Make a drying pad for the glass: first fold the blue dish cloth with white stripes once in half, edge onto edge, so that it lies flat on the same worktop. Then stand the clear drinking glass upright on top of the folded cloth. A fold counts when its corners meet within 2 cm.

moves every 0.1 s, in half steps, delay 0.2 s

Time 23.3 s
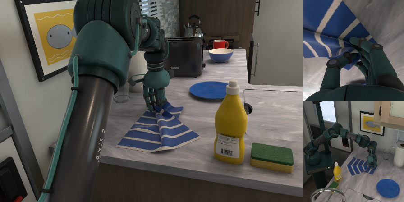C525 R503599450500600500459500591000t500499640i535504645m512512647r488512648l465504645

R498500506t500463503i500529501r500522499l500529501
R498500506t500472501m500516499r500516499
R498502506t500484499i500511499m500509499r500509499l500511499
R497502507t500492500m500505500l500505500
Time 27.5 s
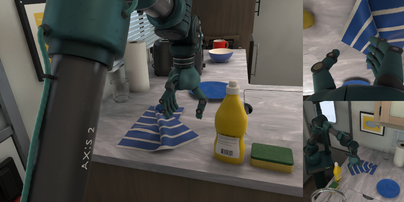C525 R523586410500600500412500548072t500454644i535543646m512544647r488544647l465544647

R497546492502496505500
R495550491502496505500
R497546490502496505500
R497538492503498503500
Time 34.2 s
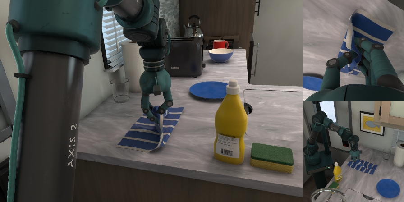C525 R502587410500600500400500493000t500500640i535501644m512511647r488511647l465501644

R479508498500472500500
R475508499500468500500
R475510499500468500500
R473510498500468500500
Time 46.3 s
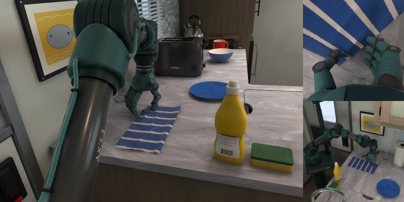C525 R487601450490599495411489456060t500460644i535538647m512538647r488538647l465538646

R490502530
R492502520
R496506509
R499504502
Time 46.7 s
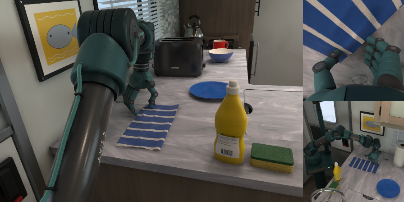C525 R485601456491599495411490456060t500460644i535538647m512538647r488538647l465538646

hold
hold
hold
hold
hold
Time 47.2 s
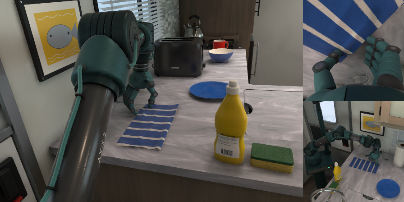C525 R485601456491599495411490456060t500460644i535538647m512538647r488538647l465538646

hold
hold
hold
hold
hold
hold
hold
Rt500499500
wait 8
R499490497
R500476496
R501458492
R503452488
R503454486
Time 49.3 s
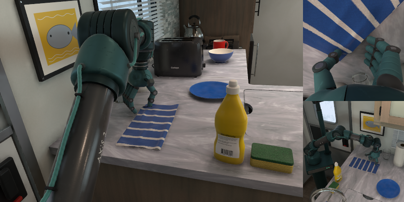C525 R485596455491599495411490456060t500460644i535538647m512538647r488538647l465538646

R503466488501500498500
R501480492
hold
hold
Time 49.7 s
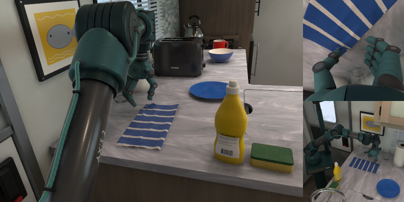C525 R485590453492600496411491456060t500460644i535538647m512538647r488538647l465538646

R500500500
hold
hold
hold
R502500501
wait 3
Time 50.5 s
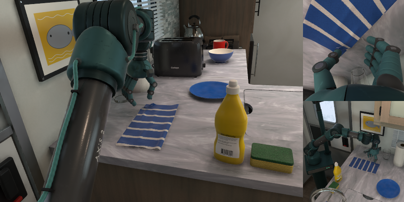C525 R486590453492600496411491456060t500460644i535538647m512538647r488538647l465538646

R505502498500508500500t500498500i500502500m500502500r500502500l500502500
R510502497500518500500
R514502497501530498500
R515502495499536497500
R517502496499542497500
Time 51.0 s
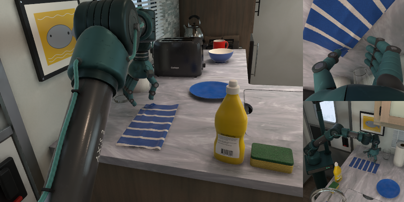C525 R487590453492600497407491465063t500459644i535539647m512540647r488539647l465539646

R519502497499542497500
R519504497499542497500
R519504495499542497500
R519504495500542496500
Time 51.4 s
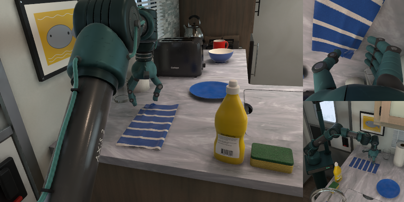C525 R491591452493600498400493496063t500458644i535539647m512540647r488540647l465539646

R519502495500542496500
R517502496499542497500
R519502497499544497500
R519502497499542497500
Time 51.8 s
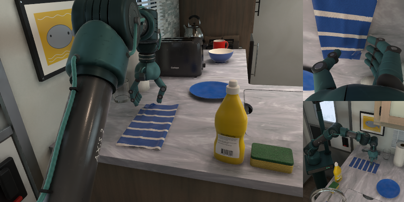C525 R495591451494600499403495525063t500458644i535539647m512540647r488540647l465539646

R519504495500542496500
R519504495500542496500
R517502496499542497500
R519502497499542497500
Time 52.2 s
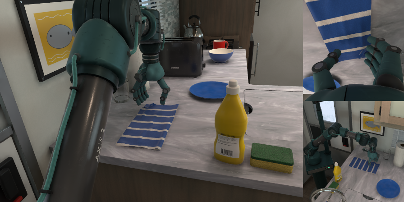C525 R498592450497600500414497551063t500458644i535539647m512540647r488540647l465539646

R519502497499544497500
R519504495499542497500
R519504495499542497500
R517510496501538498500
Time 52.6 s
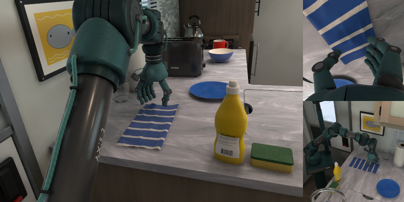C525 R502592450498600500430498571063t500458644i535539647m512540647r488540647l465539646

R512516498501530498500
R507528498504518501500
R503538499506508502500
R503538499507502503500
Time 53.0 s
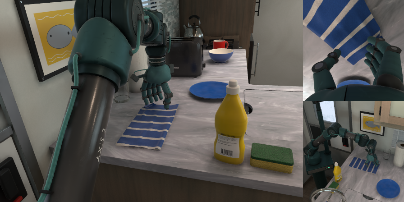C525 R504595449499600501446498584063t500458644i535539647m512540647r488540647l465539646

R500530500506500502500
R503520499503500503500
R500514500503500503500
R501508498
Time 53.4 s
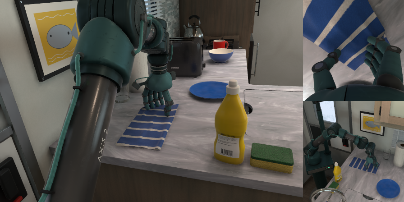C525 R504602449497600505447494585063t500458644i535539647m512540647r488540647l465539646

R500508500t500498500i500502500m500501500r500502499l500502500
R497508501t500496500i500503500m500503500r500503499l500503500
R496508505t500497501i500501500m500501500r500501500l500501500
R496508505500500500500t500493501i500504500m500504500r500504500l500504500
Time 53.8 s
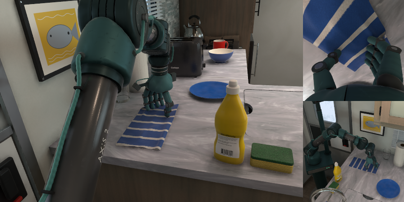C525 R504602449497600505447494585066t500458644i535541647m512541647r488541646l465541646

R495508507t500496501i500501500m500501500r500501500l500501500
R495508507t500493500i500504500m500504500r500504500l500504500
R496508505t500495500i500501500m500501500r500501500l500502500
R496508505t500492500i500505500m500505500r500504500l500505500
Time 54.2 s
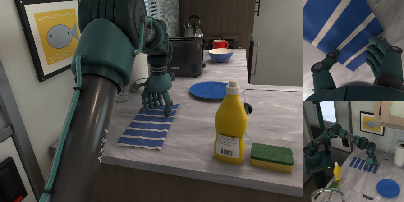C525 R504602450497600504447495585071t500454644i535543647m512543647r488543646l465543646

R496508505500500500500t500495500i500502500m500502500r500502500l500502500
R495508507t500492500i500505500m500505500r500505500l500505500
R495506507t500494500i500502500m500502500r500502500l500501500
R496506505t500492500i500505500m500505500r500505500l500504500
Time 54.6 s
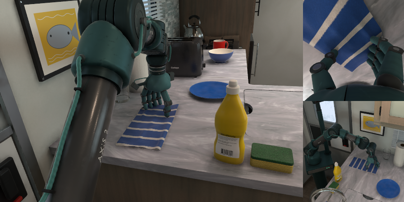C525 R503602451498600504447496585080t500449644i535547647m512547647r488547646l465547647

R496506505t500489500i500507500m500507500r500507500l500507500
Rt500488499i500508500m500508500r500508500l500508500
Rt500489499i500505500m500505500r500505500
R500506500
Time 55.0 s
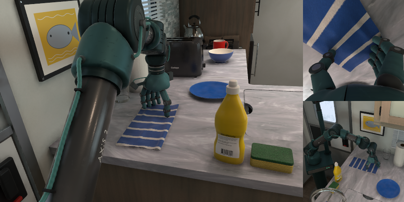C525 R502602452498600504447496585094t500441644i535554647m512554647r488554647l465553647

Rt500495499
Rt500498500
Rt500499500
Rt500498500i500503500m500503500r500503500l500503500
R499506504t500500501i500501500m500501500r500501500l500501500
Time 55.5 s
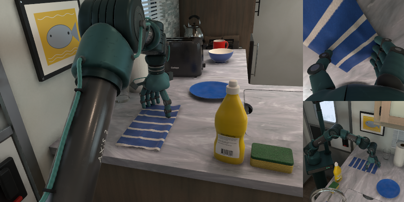C525 R502602452498600504447496585103t500435643i535556647m512556647r488556647l465556647

R496506505t500497500i500504500m500504500r500504500l500504500
R496506505500498500500t500499501i500501500m500501500r500501500l500501500
R496506505t500498501i500504500m500504500r500504500l500504500
R495506507500500500500i500501500m500501500r500501500l500501500
Ri500504500m500504500r500504500l500504500
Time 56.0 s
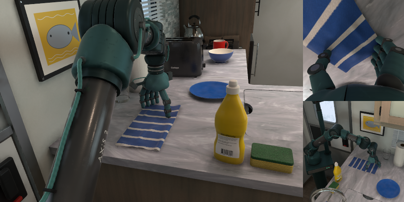C525 R502602453498600503447497585108t500432643i535559647m512559647r488559647l465559647

R498506506500500500500t500499501l500502500
R496506505t500501501i500504500m500505500r500504500l500504500
R495506507500500500500t500499501i500506500m500508499r500506500l500506500
R496506505500500500500i500506500m500509499r500506500l500506500
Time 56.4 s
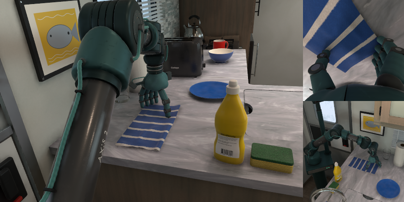C525 R501602454499600502447498585115t500429643i535562647m512562647r488562647l465562647

Rt500502502m500508499
R499504502500500500500m500507499
Rt500504502
Rt500505502m500502499
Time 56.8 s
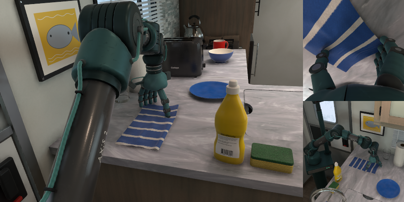C525 R501602455499600501447499585125t500427644i535568647m512571646r488568647l465568647

hold
Rm500499500
Rt500505502m500498501r500499500l500499500
Rt500508503i500498501m500496502r500498501l500498501
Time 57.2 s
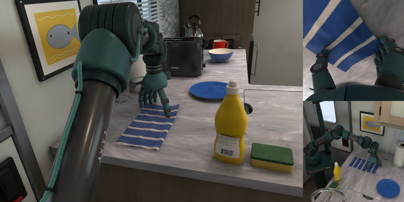C525 R501602455500600501448499585124t500428644i535568647m512571646r488568647l465568647

Rt500512503i500497501m500495502r500497501l500496501
Ri500497501r500497501
Rt500512503m500496501
Ri500498500r500498500
Rt500508502
Rt500505501m500499500
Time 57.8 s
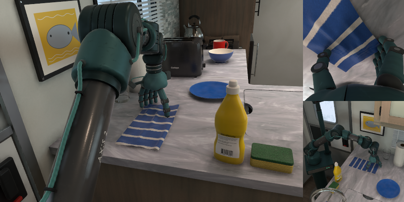C525 R501602455500600501447499585114t500433646i535565648m512567648r488564648l465565648

Rt500503501i500501500r500501500
Rt500502500i500502499m500500499r500501499l500501499
Rt500501499
Rr500501499
Rt500501500
hold
Ri500499500l500499500
hold
Rt500501500
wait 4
R500496500
R497482501
R495462507t500507502i500498501m500498501r500497501l500498501
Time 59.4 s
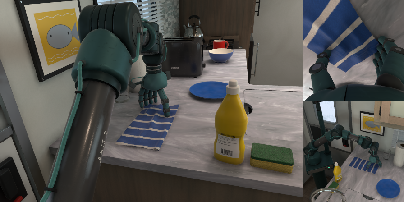C525 R501602455500600501447499585116t500432644i535565647m512567647r488565647l465564647

R490446515t500515503i500495501m500495501r500494501l500495501
R487446521t500523503i500492502m500491502r500491502l500492502
R488456519t500499499i500499499m500498499r500499499l500499499
R493472512t500495498i500499499m500498499r500500499l500500499
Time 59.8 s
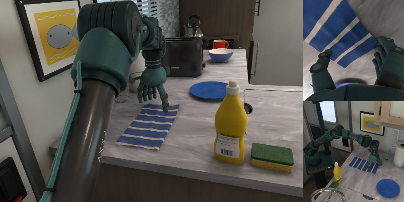C525 R499594457499600502447498585101t500443646i535561648m512562648r488560648l465560648

Rt500495499i500503499m500502499l500502499
Rt500509500i500497500m500496500r500495500l500496500
R500500500t500498499i500502500m500501500r500501500l500501500
Ri500499500m500499500r500501500l500500499
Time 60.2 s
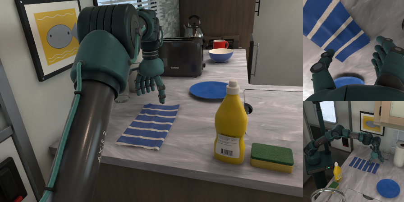C525 R498590459499600502447498585101t500441646i535561647m512561647r488559647l465560647

R500498500500498500500t500496499m500499500r500500499l500500499
R497496501503490499500i500502500m500501500r500500499l500501500
R494492504504482500500t500505500i500499500m500498500r500498500l500499501
R489488506509472499500t500500499i500500499m500499499l500499500
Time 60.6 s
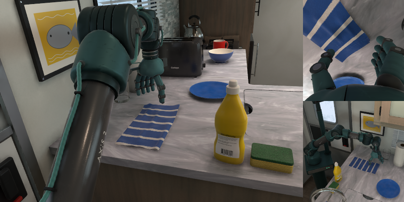C525 R498590459499600502446498584101t500440645i535560647m512559647r488559647l465559646

R488484508512466498500i500497499r500499500
R486480509514462497500t500501500i500501500m500500501r500498500
R486482509512460498500t500498500i500499500m500500501r500501500
R486482509512460498500m500499500r500501500
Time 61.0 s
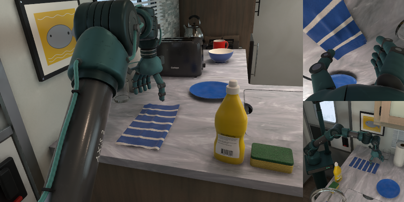C525 R496587460499600508431494572099t500441644i535559647m512558646r488558647l465558647

R486484509513460499500
R486482507514460497500
R486480507514460497500
R486482509513460499500
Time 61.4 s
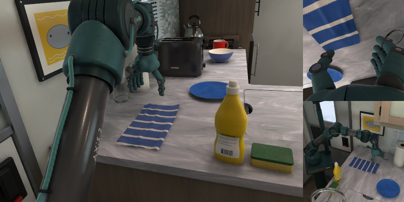C525 R493584462498599516414490551099t500440645i535558647m512557647r488558647l465558647

R487482510513462499500
R487482510513460499500
R486482509512460496500
R486482509512460498500
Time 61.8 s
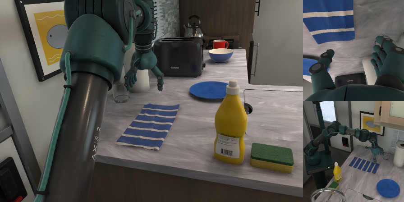C525 R490580464493597524403488522100t500440645i535558647m512557647r488558647l465558647

R486482509513460499500
R487484510513460499500
R485484511513462499500
R481488514512464498500
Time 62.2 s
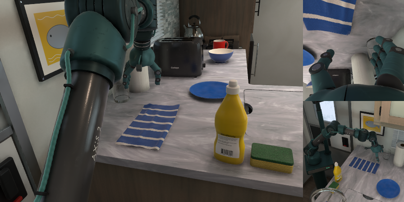C525 R488577466488595529401489497100t500440645i535558647m512557647r488558647l465558647

R479492515512466498500
R473496519510470497500
R470498520509472499500
R467502523509472499500
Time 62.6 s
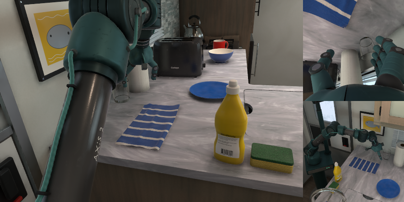C525 R484575469482593533404491473100t500440645i535558647m512557647r488558647l465558647

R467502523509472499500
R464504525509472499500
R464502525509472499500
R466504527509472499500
